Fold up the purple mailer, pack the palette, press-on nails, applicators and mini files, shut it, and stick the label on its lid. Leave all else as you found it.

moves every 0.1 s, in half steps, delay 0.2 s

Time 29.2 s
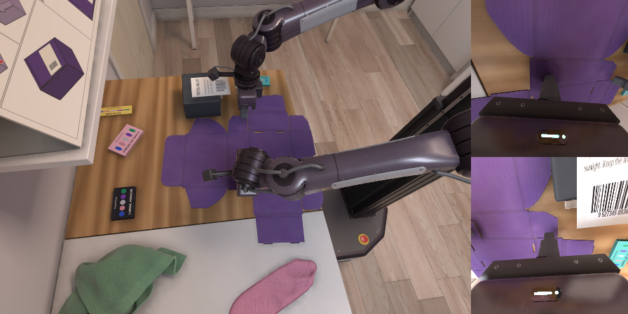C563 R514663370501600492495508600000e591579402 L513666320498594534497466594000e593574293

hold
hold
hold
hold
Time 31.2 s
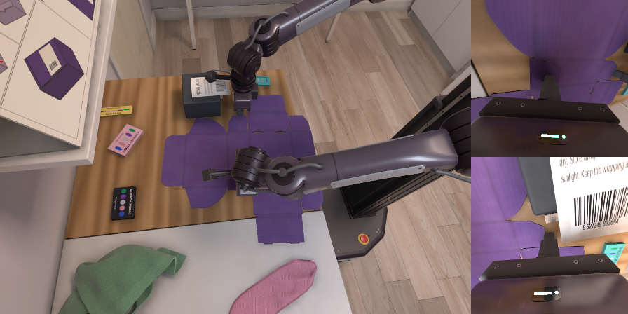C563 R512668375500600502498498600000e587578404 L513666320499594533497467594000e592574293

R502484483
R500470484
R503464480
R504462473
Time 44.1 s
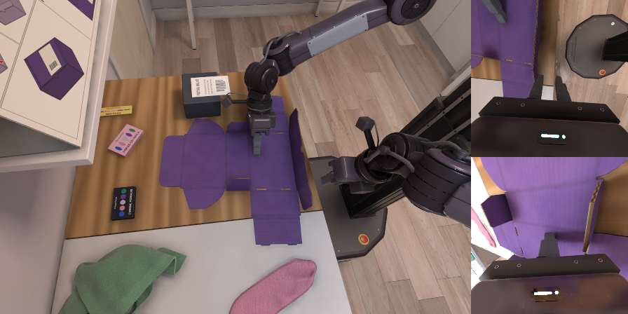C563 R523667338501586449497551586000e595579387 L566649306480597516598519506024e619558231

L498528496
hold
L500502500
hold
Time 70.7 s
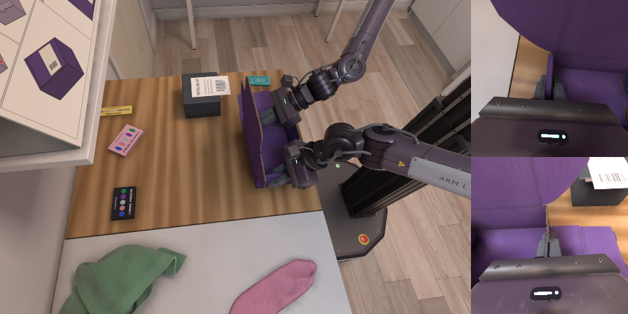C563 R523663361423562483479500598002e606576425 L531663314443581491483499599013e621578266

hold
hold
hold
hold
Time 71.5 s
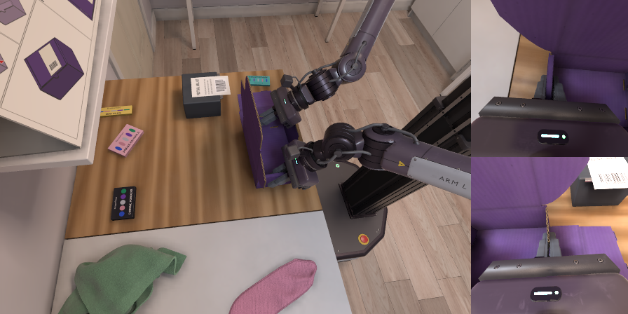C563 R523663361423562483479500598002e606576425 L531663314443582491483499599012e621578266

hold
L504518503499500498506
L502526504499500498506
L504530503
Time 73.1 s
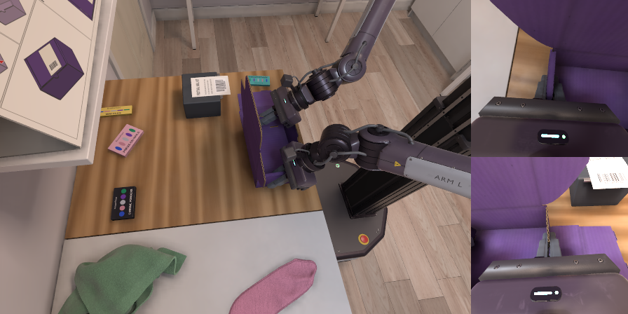C563 R523663361423562484479500598002e606576425 L531666314446583490483500598010e620579268

L500538500
hold
hold
hold
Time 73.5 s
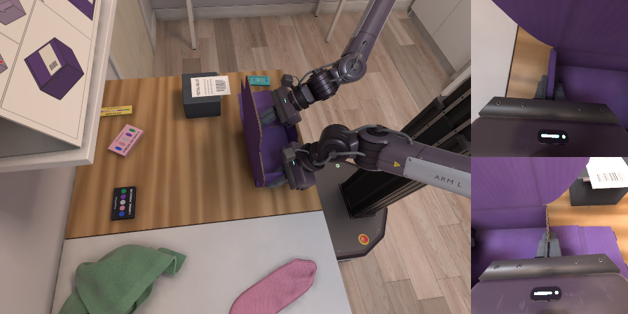C563 R523663361423562484480500598002e606576425 L531666314447584491483500599010e620579268

hold
hold
hold
hold
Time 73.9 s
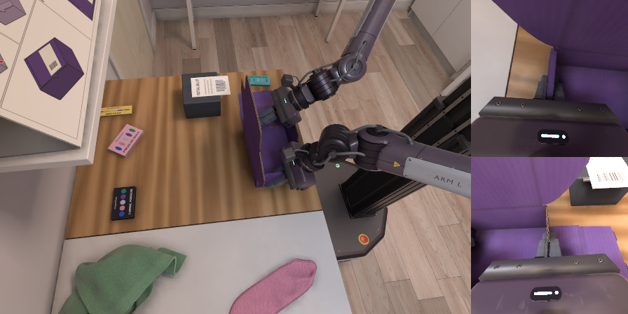C563 R523663361423562484480500598002e606576425 L531666314447584491483500599010e620579268

hold
hold
hold
hold
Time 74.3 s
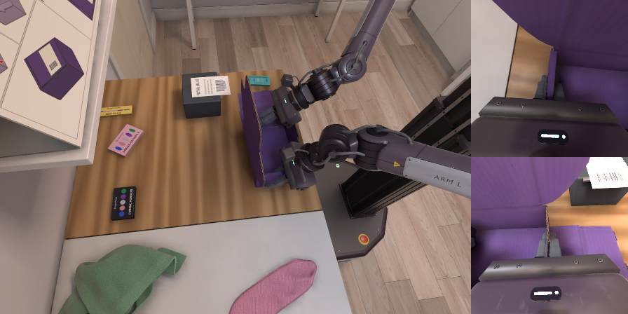C563 R523663361423562484480500598002e606576425 L531666314447584491483500598010e620579269

hold
hold
hold
hold
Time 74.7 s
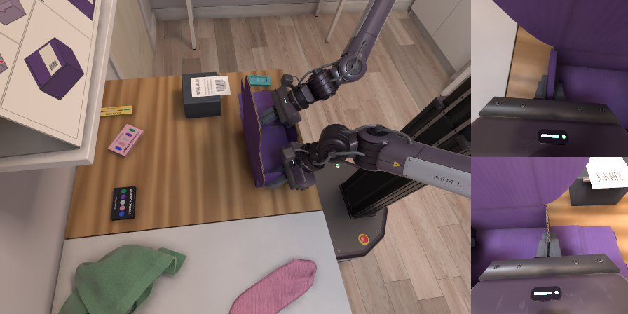C563 R523663361423562484480500598002e606576425 L531666314447584491483500598010e620579269

L500534500499502510500
hold
hold
hold
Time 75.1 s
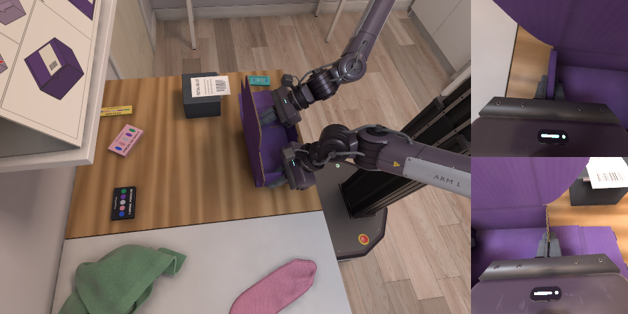C563 R523663361423562484480500598002e606576425 L531666314447584491483500598010e620579269

hold
hold
hold
hold
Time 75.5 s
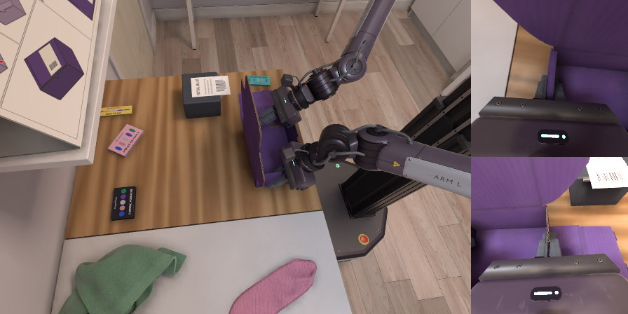C563 R523663361423562484480500598002e606576425 L531666314447584491483500598010e620579269

hold
hold
L500534500498502508490
hold
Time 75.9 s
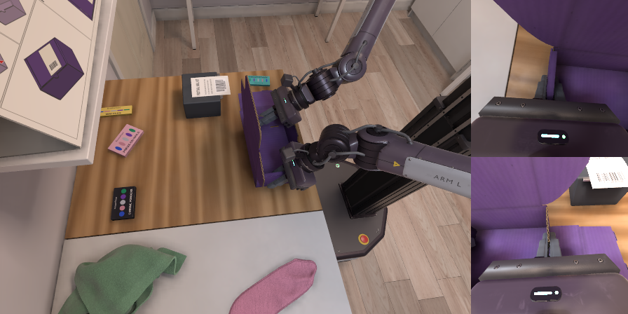C563 R523663361423562484480500598002e606576425 L531666314447584491483500598010e620579269

hold
hold
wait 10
R496504500503500489506 L500534500499502510506
R496504500505498479500
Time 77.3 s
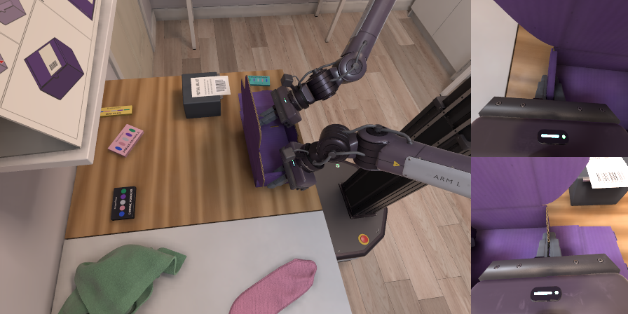C563 R523663361423562484480500598002e606576425 L531666314447584490483500598009e620579269

R498506501505498472500
R498506501505500472500e483494514
R497504499504500482506
hold
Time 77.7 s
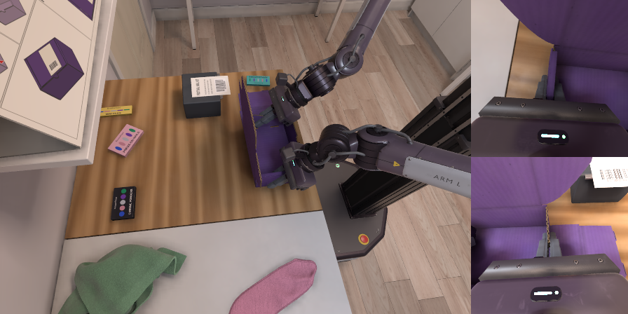C563 R523663361432571485479501598003e605575428 L531666314447584491483500598009e620579269

hold
hold
hold
hold
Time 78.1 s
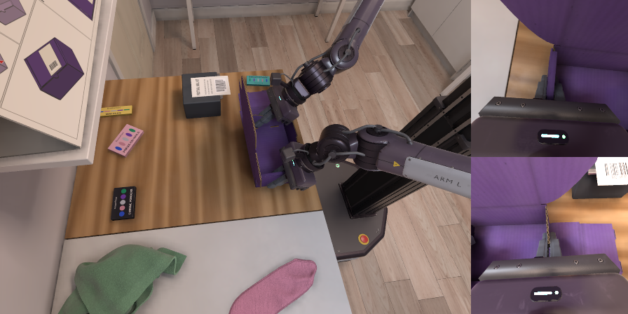C563 R523664361437576486479500598003e603574429 L531666314446584491483500599010e620579268

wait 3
R495502498499500498490 L500520500498502508490e494500501
R495502498500500500500 L500506500498502508510
R496504500500500504500 L501494502499502510508
R498504501499502507500 L501486502
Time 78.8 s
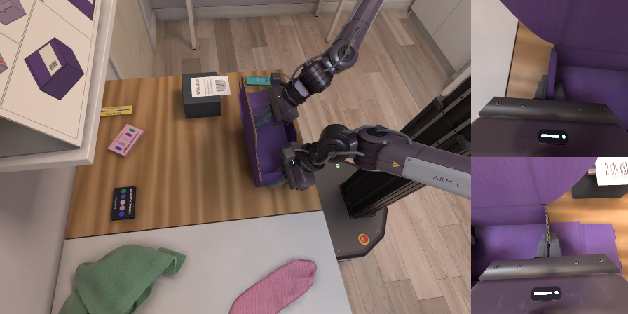C563 R523664361437577486479501598003e603574429 L531666314447584490483500599010e619579268

R502504504498502505500 L501486502
hold
hold
R504502498 L501500502501500502500
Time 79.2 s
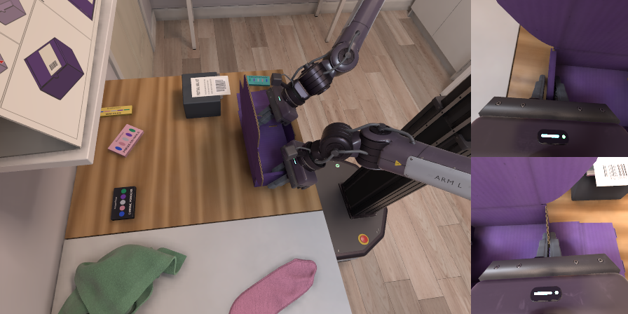C563 R522664362434574486480501598002e604574428 L531664314444582490483500599018e620579267

hold
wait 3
L502500499
L501502497
hold
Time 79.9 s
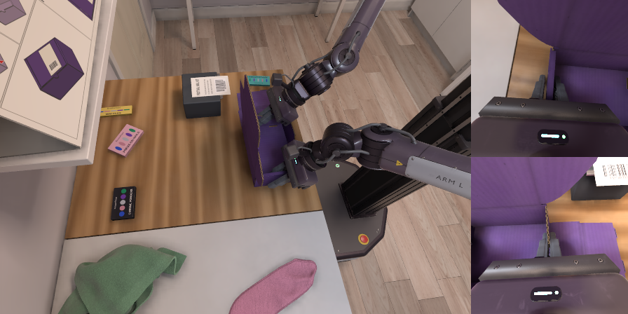C563 R523664362434574486480501598002e604574428 L531664314443582491483500599018e620578267

hold
hold
L502502499500500500482
L503504501
L501504502
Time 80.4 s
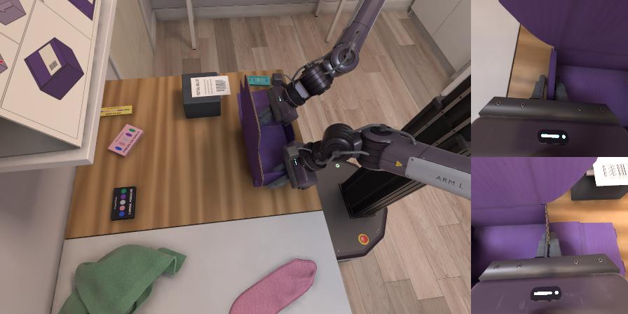C563 R523664362434574486480501598002e604574428 L531665314443582491483500599018e620578266

hold
hold
L503500496
R508502489 L507502487
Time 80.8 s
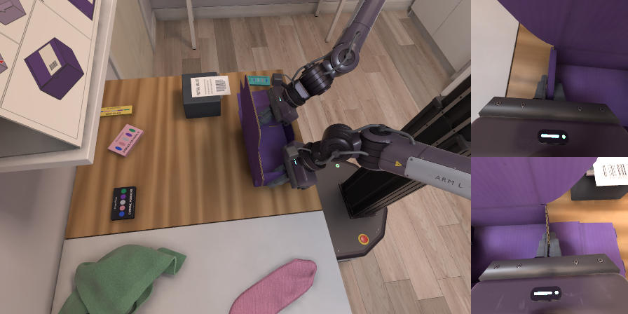C563 R523664362434574486480501598002e604574428 L531665314444582491484500599009e620579267

R513502482 L512500480
R517502477 L514500476
R515502478501500497522 L513502477
R511500487 L509506486
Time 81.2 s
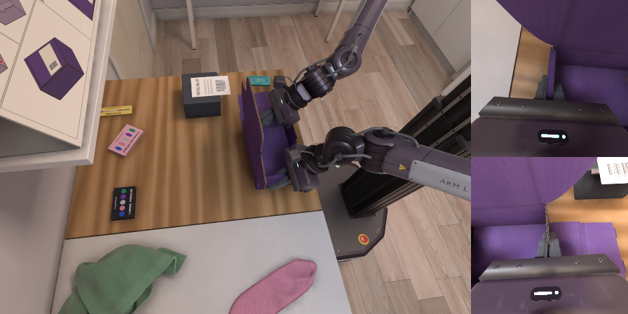C563 R524664359434573486480500598002e604575427 L533665312444582491484500599009e621578265

L503510494
R504502498499498498500
hold
hold
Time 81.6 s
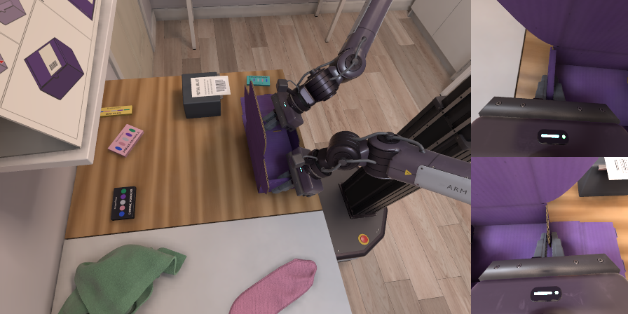C563 R526664357434574486480500598016e605576425 L534665310444582491484499599009e623577263

R502494499
R515480503
R531464506
R541458508
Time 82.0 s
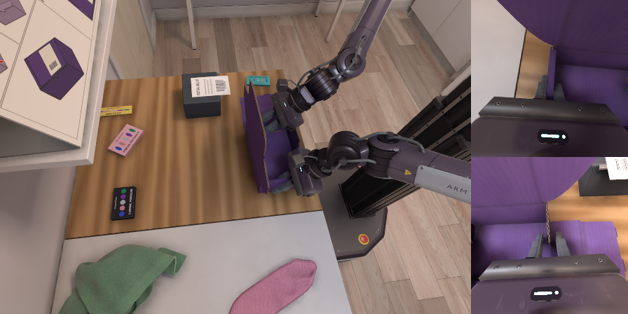C563 R526664357434574486479501598024e605575426 L534665310443582491484499599009e623577263

R541454509499500498476
R547446516498500488500
R554438525495500473500e515456569
R566450530494500467500e516448571
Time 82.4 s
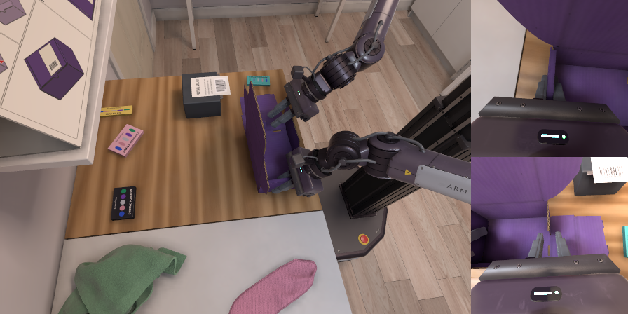C563 R535654359436575485479502598024e609572433 L534665310443582491484499599009e623578263

R574472533494498467500
R577504529493498465500
R568532525493500465500
R540564515493500465500
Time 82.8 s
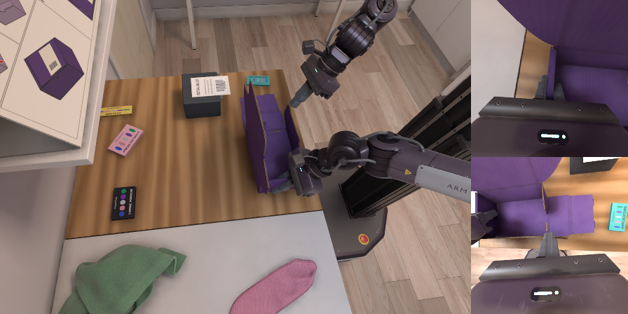C563 R550645366456588481480511597000e614562447 L534665310443582491484499599009e623577263

R508580507494498467500
R481552508498500479500
R465516512
R459502513
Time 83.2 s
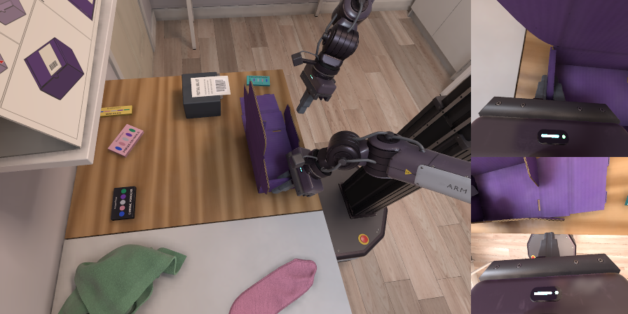C563 R556659369478595476483520596000e616563446 L534665310443582491484500599009e623577263

R458500507
R458498498
R458498489
R459498474
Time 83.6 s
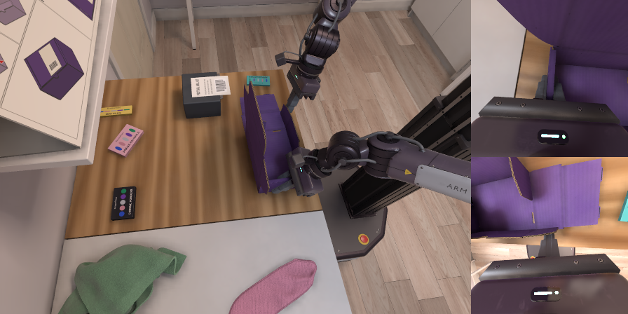C563 R547659371480595476484521597000e612566443 L534665310443582491483500599009e623577263

R460498465500500500500
R471498454
R483500448
R495500448e481514474
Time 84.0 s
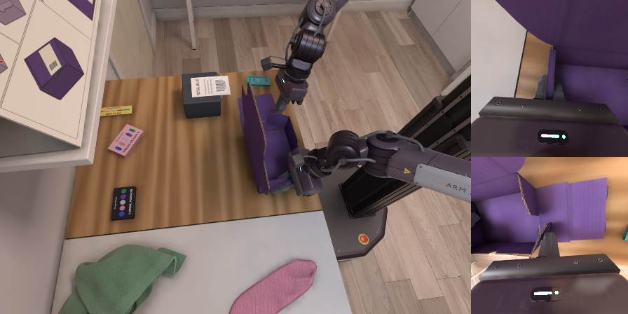C563 R538659366480595476484521596000e607570436 L534665310444582490482500598009e623577264

R502498453
R511498458
R518498461
R522500470
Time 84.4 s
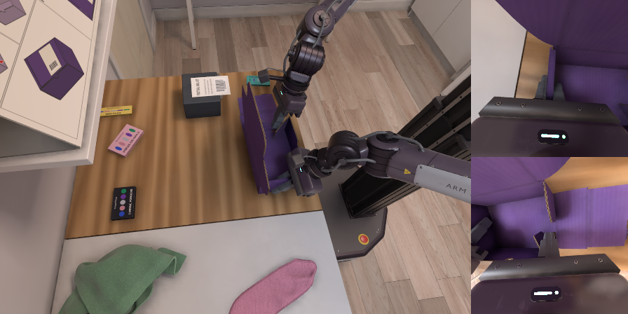C563 R537659355480595476484521597000e603573430 L533665310444582490482499598009e623577264

R526500477
R528500485
R527500490
R516500496 L504510498
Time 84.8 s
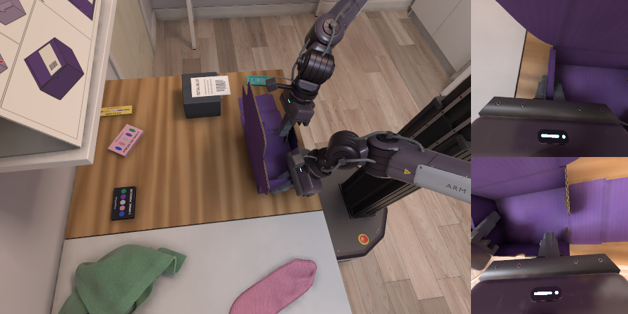C563 R542659349480595476484521596000e604574428 L533665310444582490483500599009e623577264

hold
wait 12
R501498497
R483490498
R465476498497500499500
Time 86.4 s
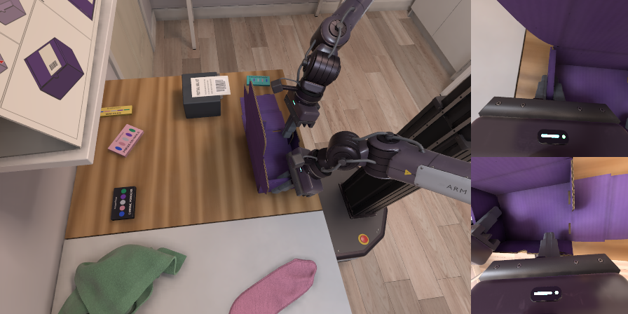C563 R544659348480595476484521596000e605574428 L534665310443582491484499599009e623577263

R467448506493498495500
R480428518486496491500
R486446551485496490500e509494516
R486476580484496488500e497486533
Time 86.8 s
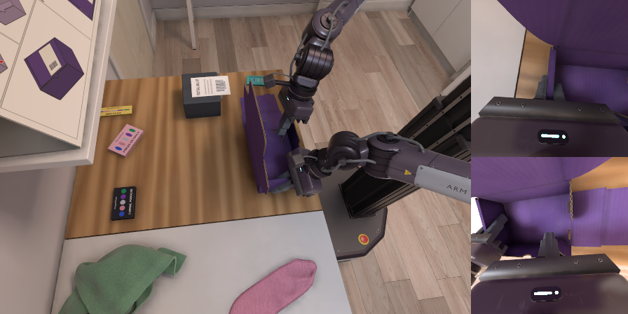C563 R539653348481595473484524596000e604575426 L534665310443582491484499599009e623577263

R485494594483496489500
R486500596483496489500
R485502594484496488500 L504506498
R479504591484496488500 L504504498
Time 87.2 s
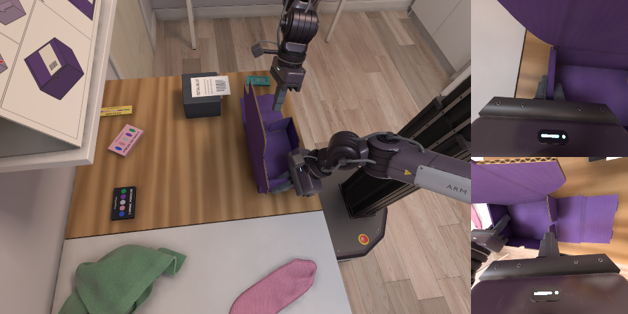C563 R535646364490592462483536592000e605572433 L534665310443582491484499599009e623578263

R469518582484496488500 L503502496503500501500
R462534573484496488500 L503502496508500502500
R460542556485496490500 L503502496510500501500
R461544541486496491500e407482484 L503502496508500502500
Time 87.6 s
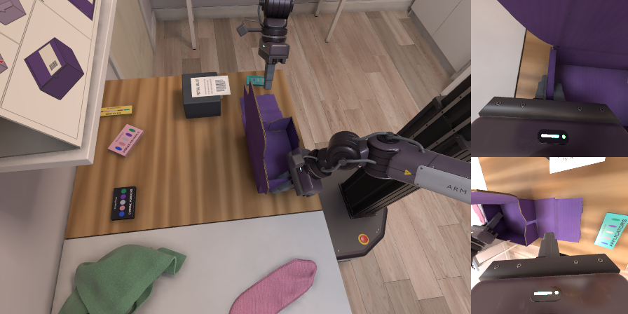C563 R530648384499587450484549586000e599568439 L534665310443582492484499599009e623577263

R469542531490498494500e411478482 L504502498507500501500
R482532521495500496500 L504502498
R494524506498498496500
R497522499496498497500
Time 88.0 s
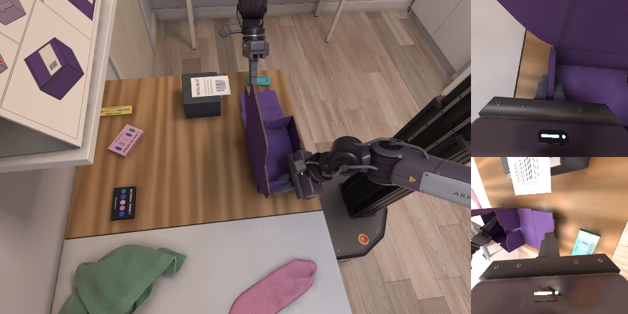C563 R521657394506580441486559579000e581564436 L534665309442582497484492598009e625577261

R501524490495498496500
R508528482494498494500
R492518502499500498500
R475508516504502503500e445468466
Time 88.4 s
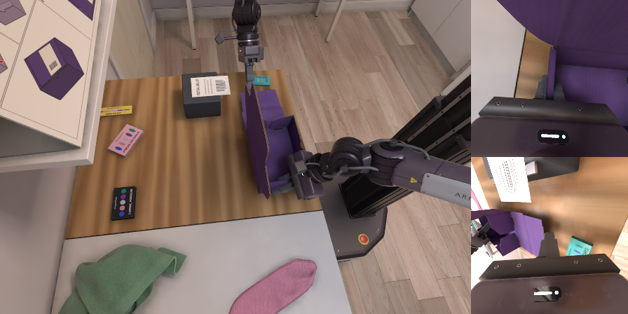C563 R520663394510578438486563577000e570563429 L534665309442582497484492598009e626577261

R485504510501502502500e486482508
R514506497495498496500e503492519
R524502494e502496512 L501502502500500500500
R514500497e501500502
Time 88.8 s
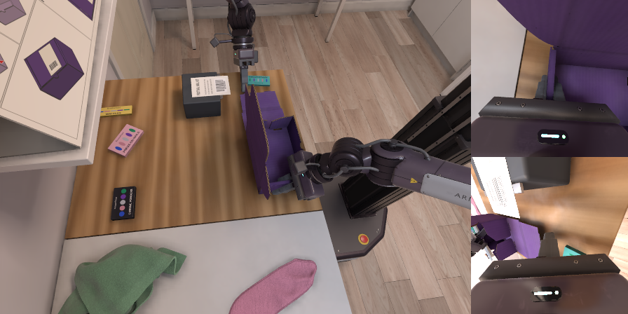C563 R516666396508578438487562577000e559558421 L534665309442582497483492598009e626577261

Re498502496
hold
hold
L502502499
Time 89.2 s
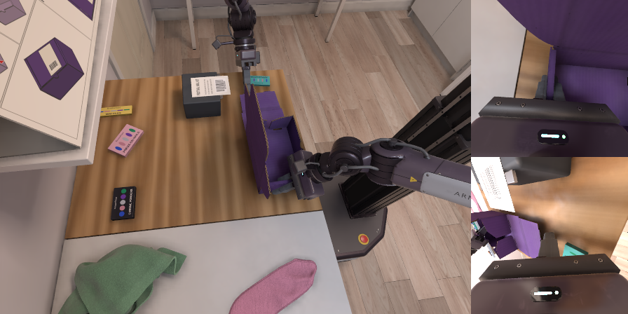C563 R518667395511577437487564576000e560557423 L534665309442582496483493598009e625577261

hold
R504498495
R507498480
R510496467 L502502499500500500500
R509496470 L502502499495500498500
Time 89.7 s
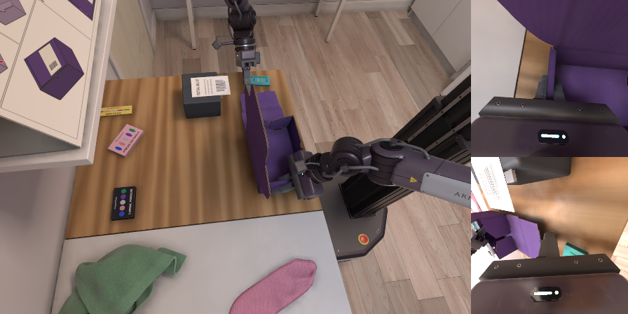C563 R519667395511577437487564576000e560557423 L534665309442582497483492598009e626577261

R507494476 L502504504490500499500
R506490478497498499500 L499506507493500499500
R507482476 L499510510497500499500
R507460476498502501500
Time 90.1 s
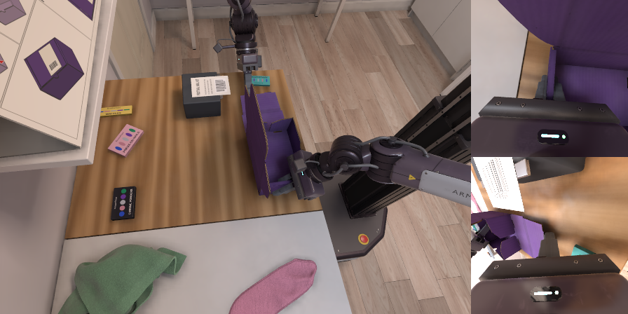C563 R519666391510577437488563576000e564559428 L534665308443582492483498599009e624577262

R508440473498504505510 L502510504500502500500
R507434467498508513506
R507434458498514517514
R507438451504516520500 L503510501500500500500
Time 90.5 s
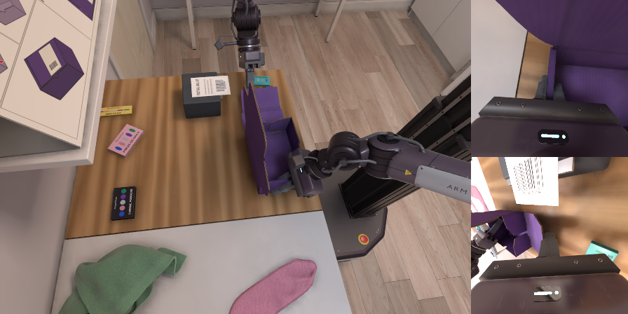C563 R521658386508577436487564576000e572558437 L534665309443582491483500599009e623577263

R508446448511514521521
R508458452517512523500
R506470460521510523533
R507480462523508522500
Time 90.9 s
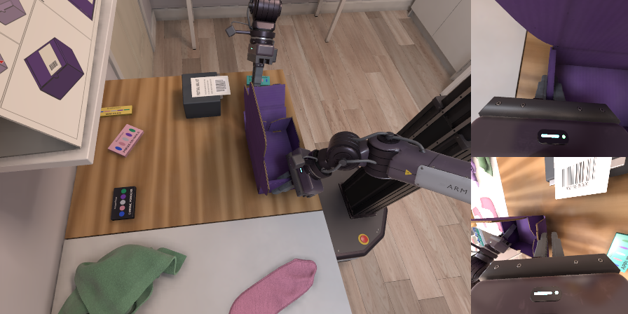C563 R522646376490579440487559580002e588557449 L534665309443582491484500599009e623577263

R506484460523508522519
R507488462522508520500
R508490464519506519513
R508500468515504515500
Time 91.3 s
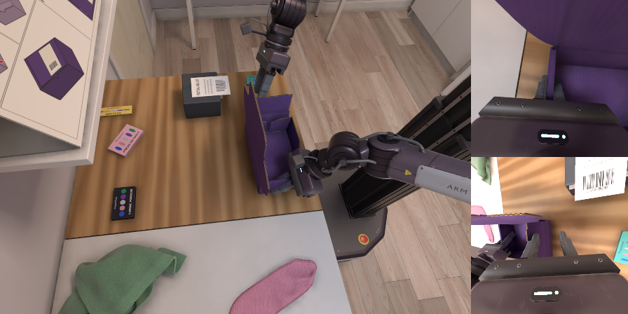C563 R523641368472585456484542590046e593557450 L534665309443582491484500599009e623577263

R506510469507502510514
R505518472503502505500
R506524474501502506500
R506530474501500506500
